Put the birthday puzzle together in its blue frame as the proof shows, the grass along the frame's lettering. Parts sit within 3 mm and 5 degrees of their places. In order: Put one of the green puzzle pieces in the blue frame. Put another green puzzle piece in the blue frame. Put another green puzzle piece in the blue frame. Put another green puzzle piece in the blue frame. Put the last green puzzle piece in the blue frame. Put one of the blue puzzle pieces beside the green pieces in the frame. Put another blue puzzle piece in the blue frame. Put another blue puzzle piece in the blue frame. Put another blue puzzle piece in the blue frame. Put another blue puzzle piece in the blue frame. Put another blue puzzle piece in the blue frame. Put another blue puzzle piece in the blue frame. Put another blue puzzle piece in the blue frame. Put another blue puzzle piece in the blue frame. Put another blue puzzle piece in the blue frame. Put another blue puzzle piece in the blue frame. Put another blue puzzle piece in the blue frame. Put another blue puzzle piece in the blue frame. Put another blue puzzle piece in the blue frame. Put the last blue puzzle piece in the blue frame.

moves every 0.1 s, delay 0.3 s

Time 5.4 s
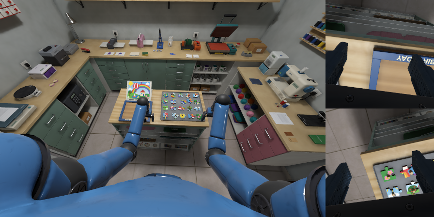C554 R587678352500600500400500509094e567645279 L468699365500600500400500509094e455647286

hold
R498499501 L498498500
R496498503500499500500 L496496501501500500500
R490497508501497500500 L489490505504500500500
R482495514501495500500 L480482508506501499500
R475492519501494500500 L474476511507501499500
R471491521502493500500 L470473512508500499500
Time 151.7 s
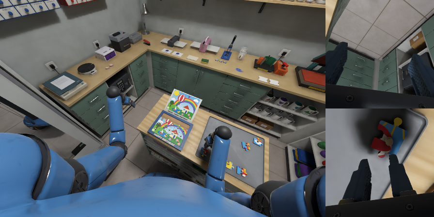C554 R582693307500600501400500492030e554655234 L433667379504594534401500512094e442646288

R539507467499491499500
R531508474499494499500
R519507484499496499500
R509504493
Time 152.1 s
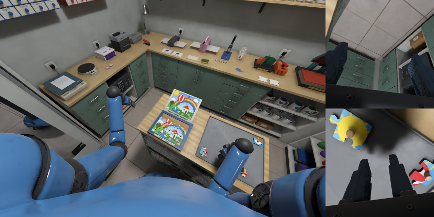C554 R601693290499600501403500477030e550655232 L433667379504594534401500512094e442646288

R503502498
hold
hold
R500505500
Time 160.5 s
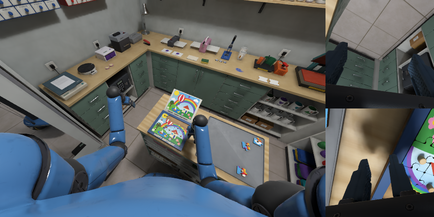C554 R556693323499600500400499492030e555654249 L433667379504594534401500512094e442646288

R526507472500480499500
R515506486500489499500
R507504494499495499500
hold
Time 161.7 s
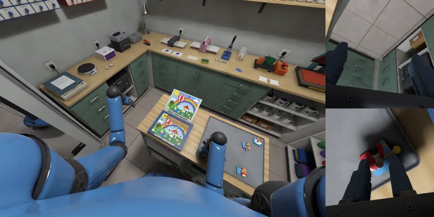C554 R575700303500600500418500443030e552654228 L433667379504594534401500512094e442646288

R500500500
hold
R500500500500500500470
hold
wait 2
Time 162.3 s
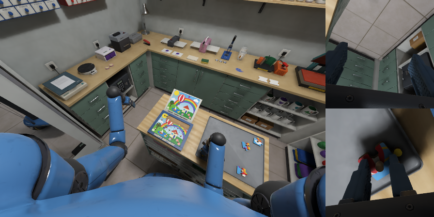C554 R575702303500600500418500443030e552654227 L433667379504594534401500512094e442646288

hold
hold
R500499500
R500494500
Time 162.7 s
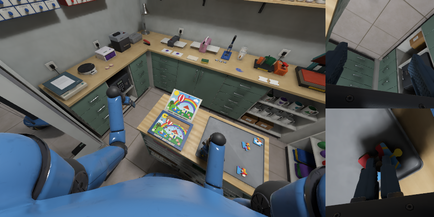C554 R575702303500600500418500443010e552654227 L433667379504594534401500512094e442646288

R499487500
R497481503500502500500
R492478509500506500500
R482480521500514500500
R473485532500521500500
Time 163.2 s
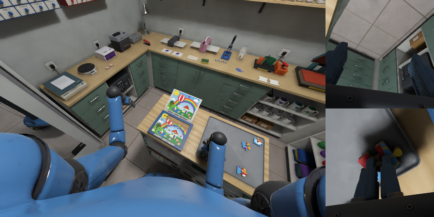C554 R575698303500600500417500444010e552654227 L433667379504594534401500512094e442646288

R467492539500526501500
R463498543500529501500
R461500544500530501500
R461500544501530500500
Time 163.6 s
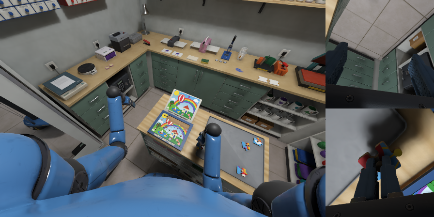C554 R566690314501600500406501466010e555655236 L433667379504594534401500512094e442646288

R462500544501531500500
R462500543501531501500
R462499544501530501500
R462500544500530501500
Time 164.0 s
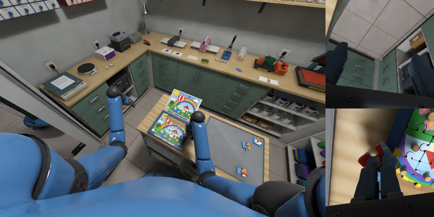C554 R549690333501600500401501511010e555654254 L433667379504594534401500512094e442646288

R462500544500530501500
R462500544501530500500
R465501541501528500500
R470503535501524500500
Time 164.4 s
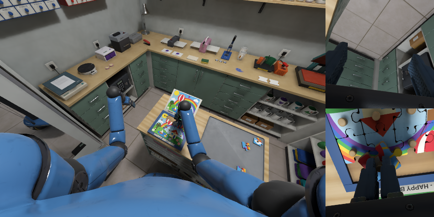C554 R532690352500600499416501554010e549648273 L433667379504594534401500512094e442646288

R480507523501517501500
R489510512501509501500
R497510505
R500507501
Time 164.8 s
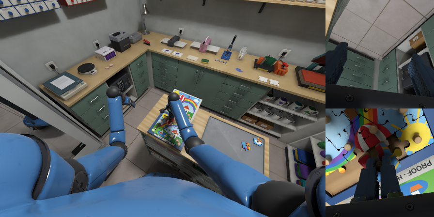C554 R518691368501600499443501582010e541637291 L434667379504594534401500512094e442646288

R501505499
hold
hold
hold
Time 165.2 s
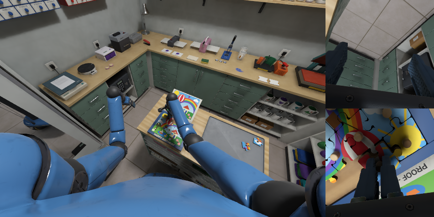C554 R516695370500600500447500585010e539634294 L433667379504594534401500512094e442646288

R500501500
R500502500
R500504500
R500506500
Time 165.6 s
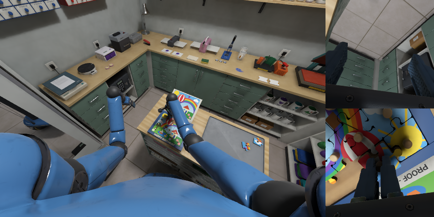C554 R516696370500600500447500585010e539634294 L433667379504594534401500512094e442646288

R500506500
R500506500
hold
hold
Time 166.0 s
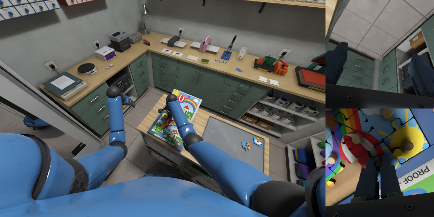C554 R516698371500600500447500585010e539634294 L433667379504594534401500512094e442646288

hold
R500500499500500500520
hold
hold
R500500500
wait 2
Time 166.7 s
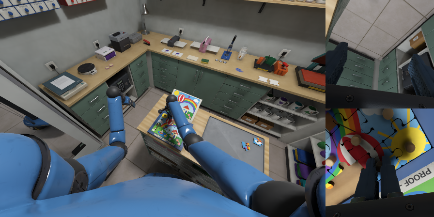C554 R516699370500600500447500585010e539634294 L433667379504594534401500512094e442646288

R500499500
R500496500
R501493499
R504490496500499500500
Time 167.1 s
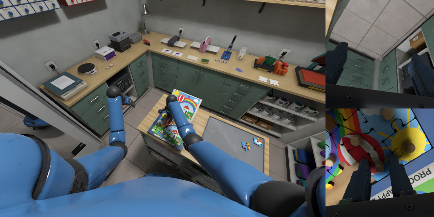C554 R516699371500600500447500585030e539634294 L433667379504594534401500512094e442646288

R510487491500497500500
R522488481500494500500
R534492470500490500500
R542496463500488500500
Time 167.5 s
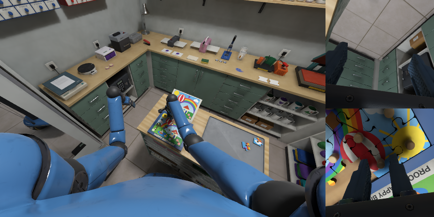C554 R517696370500600500446500584030e540635293 L433667379504594534401500512094e442646288

R545499460499487500500
R546501459499486499500
R547501459500486499500
R547501459500486500500
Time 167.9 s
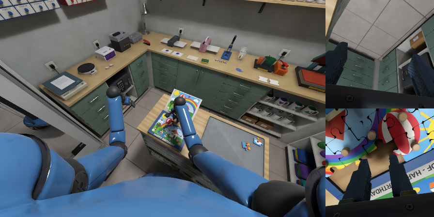C554 R530692358500600501435499576030e547644280 L433667379504594534401500512094e442646288

R546500459499486500500
R546500458499486499500
R547501459499486499500
R547501459499486499500
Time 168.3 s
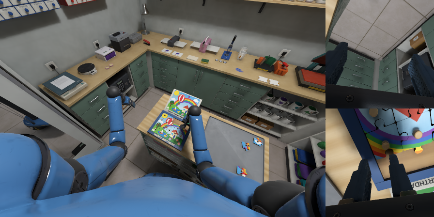C554 R550693341499600501421499561030e555652262 L433667379504594534401500512094e442646288

R547500459500486499500
R547500459500486499500
R547501459499486499500
R547501459499486499500
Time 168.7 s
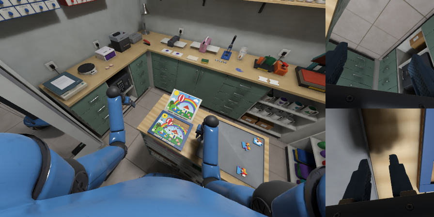C554 R571693323500600500410499543030e557655247 L433667379504594534401500512094e442646288

R547500459499486499500
R547500459500486499500
R547501459500485499500
R547502459499486499500
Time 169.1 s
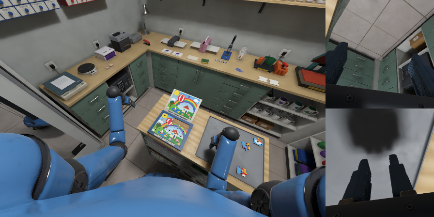C554 R591693305499600500403499523030e555655237 L433667379504594534401500512094e442646288

R547503460499486499500
R544506463499487499500
R538508467499489499500
R526507477499492499500
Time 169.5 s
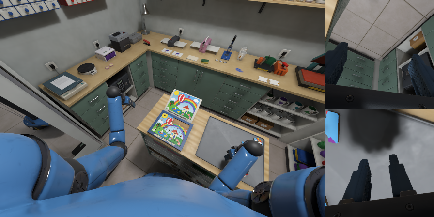C554 R611693287499600501400499502030e553655236 L433667379504594534401500512094e442646288

R514505488499496499500
R506503495
hold
hold
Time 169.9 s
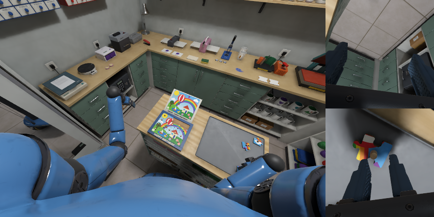C554 R627696274499600501401499485030e557655239 L433667379504594534401500512094e442646288

hold
R501506500
R500511500
R500512500
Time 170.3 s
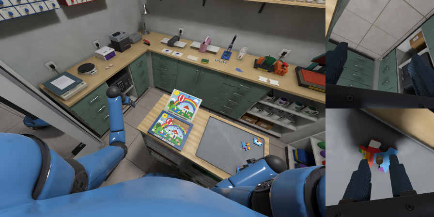C554 R628696272500600500401500484030e558655239 L433667379504594534401500512094e442646288

R500510500
R500506500
hold
hold
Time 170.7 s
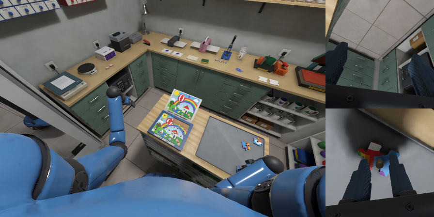C554 R628700272500600500401500484030e557655239 L433667379504594534401500512094e442646288

hold
R500500500500500500470
hold
hold
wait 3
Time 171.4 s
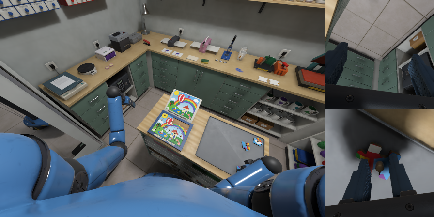C554 R628702272500600500401500484030e557655239 L433667379504594534401500512094e442646288

hold
hold
R500496500
R500491500
R498485502500501500500
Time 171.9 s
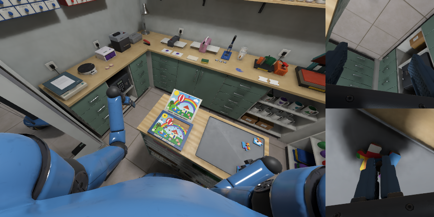C554 R628702272500600500401500484010e557655239 L433667379504594534401500512094e442646288

R494479505500502500500
R485478513500507500500
R472482525500513500500
R462489534500517501500
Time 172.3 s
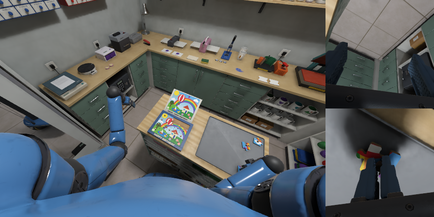C554 R628698273500600500401500485010e557655239 L433667379504594534401500512094e442646288

R456495539501520501500
R454499541501522501500
R454500542501522501500
R454501542501522501500
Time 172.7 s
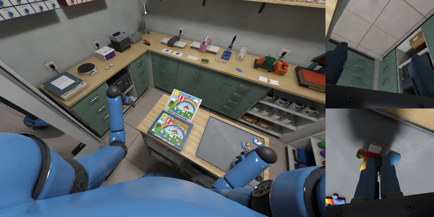C554 R617690283501600499400501502010e555655238 L433667379504594534401500512094e442646288

R454501542501522501500
R454500542500521501500
R454500542500522501500
R454500542501522501500
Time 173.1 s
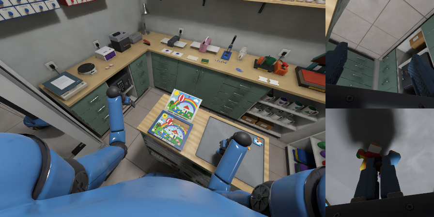C554 R597690301501600500406501535010e555655237 L433667379504594534401500512094e442646288

R454500542501522501500
R453500543501522500500
R453500543501521500500
R454500542501521501500
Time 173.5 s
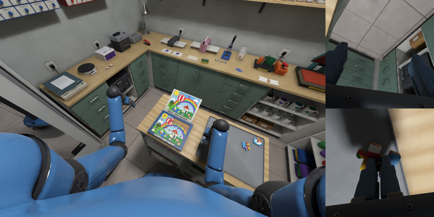C554 R577690319501600499423501563010e557655245 L433667379504594534401500512094e442646288

R454500542500522501500
R454500543500522501500
R454499543501522501500
R456500540501521500500
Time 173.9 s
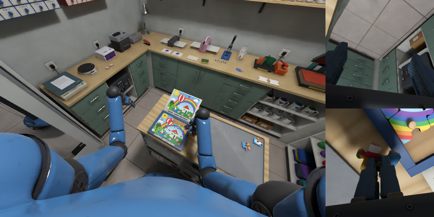C554 R556690338501600500447501585010e556652261 L433667379504594534401500512094e442646288

R459502536501519500500
R469505529501515501500
R482509517501509501500
R492510508
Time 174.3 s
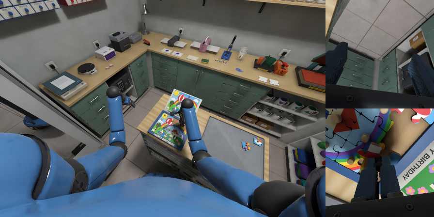C554 R536690356501600499477501597010e549645278 L433667379504594534401500512094e442646288

R498509503
R500506500500501500500
R501503499500501500500
hold
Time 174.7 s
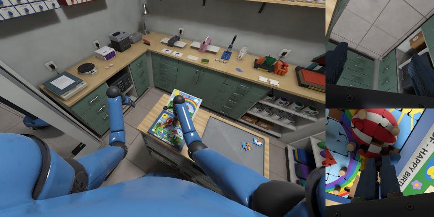C554 R527694364500600499492501600010e545640286 L434667379504594534401500512094e443646288

hold
hold
R500501500
R500502500500499500500
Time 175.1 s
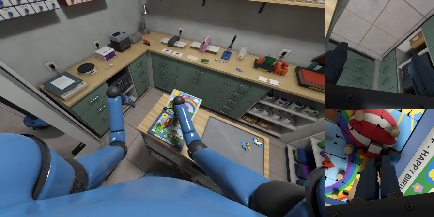C554 R527696364500600500493500600010e545640287 L433667379504594534401500512094e442646288

R500504500
R500506500
R500506499
R500506500
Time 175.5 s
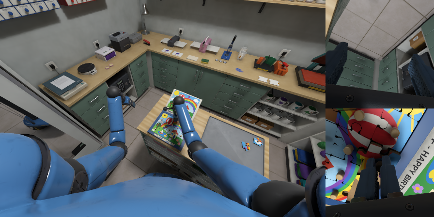C554 R527696364500600500492500600010e545640287 L433667379504594534401500512094e442646288

R500504500
hold
hold
R500500499500500500520
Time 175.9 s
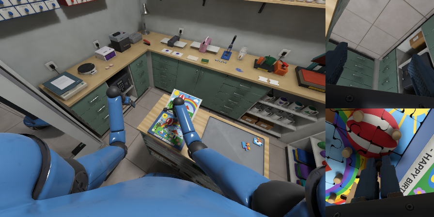C554 R527699364500600500492500600010e545640287 L433667379504594534401500512094e442646288

hold
hold
hold
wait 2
R500498500
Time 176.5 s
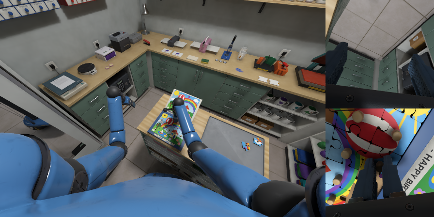C554 R527699364500600500492500600021e545641286 L433667379504594534401500512094e442646288

R500495500
R502491499500499500500
R507487497500497500500
R520488492500493500500
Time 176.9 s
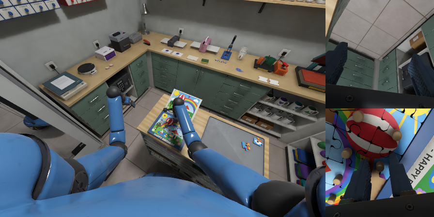C554 R527699364500600500492500600030e545641286 L433667379504594534401500512094e442646288

R535490486500486500500
R548494481500481500500
R555497479500479500500
R558499477499477500500
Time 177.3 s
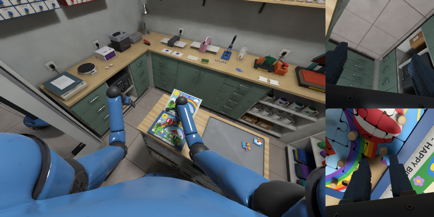C554 R533694362500600500484500599030e547642284 L434667379504594534401500512094e443646288

R558500477499477500500
R558501477500477499500
R558500477500477499500
R558500477500477499500
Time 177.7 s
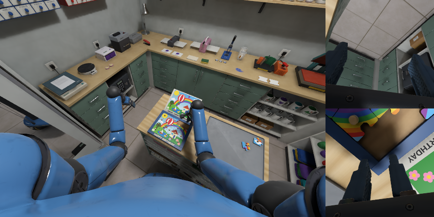C554 R557692352499600500452500588030e555647275 L433667379504594534401500512094e442646288

R558500477500477499500
R559500477499477499500
R559500477499477500500
R559500477500477500500
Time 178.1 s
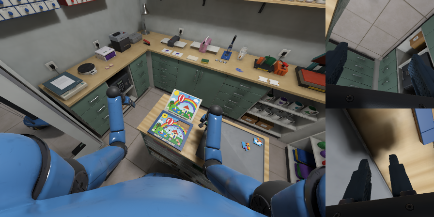C554 R583693342500600501425500566030e562650267 L433667379504594534401500512094e442646288

R558500477500477499500
R559500477500477499500
R559500478500477499500
R559501478500477499500
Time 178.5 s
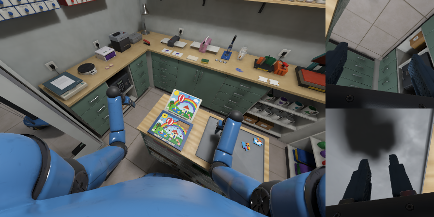C554 R608693332499600500407499536030e569650264 L433667379504594534401500512094e442646288

R559502477499477499500
R556504478500478499500
R552506480500480499500
R540507485500484499500
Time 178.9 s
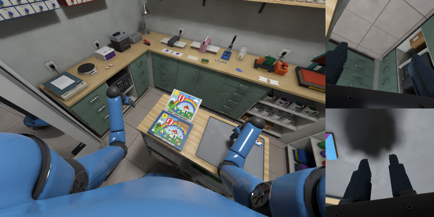C554 R634693322499600500400499502030e579648264 L433667379504594534401500512094e442646288

R524505491500490499500
R511503496
hold
hold
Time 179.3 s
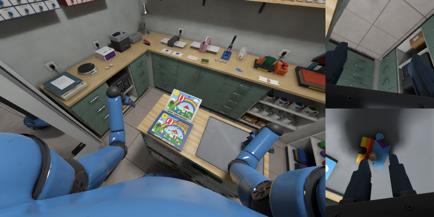C554 R653696314499600500403499475030e590644265 L433667379504594534401500512094e442646288

R500500500
hold
hold
R500506500
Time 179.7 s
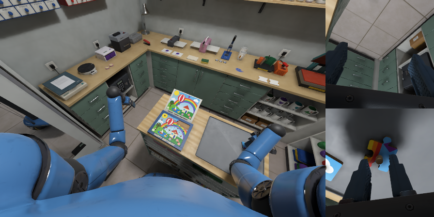C554 R655696314500600500404500473030e591643265 L433667379504594534401500512094e442646288

R500511500
R500512500
R500510500
R500506500
hold
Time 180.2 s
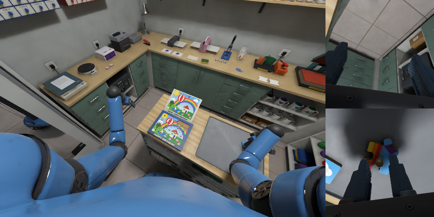C554 R655699314500600500404500473030e591643265 L433667379504594534401500512094e442646288

hold
hold
R499499500500499500470
hold
R500500500
